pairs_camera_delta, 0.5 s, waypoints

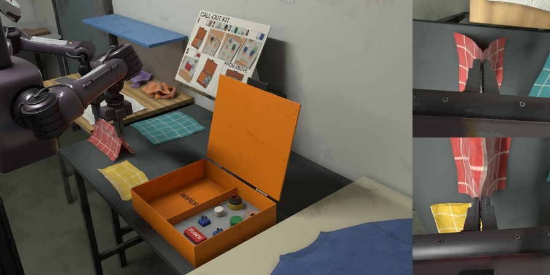R -332 -15 1764, 5 89 45, 81 -30 50, 2. L -454 -85 1917, 6 89 45, 81 -31 50, 3. Base. Camera 1646, -6 -89 -45

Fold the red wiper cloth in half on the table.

R: position x=-10 y=-18 z=-16 rotation rx=-0.1 ry=+0.0 rz=+0.0 grip=-2 | L: position x=-9 y=-17 z=-16 rotation rx=+0.0 ry=+0.0 rz=+0.1 grip=+2 | base forward=+0 left=+0 turn_left=+0.0
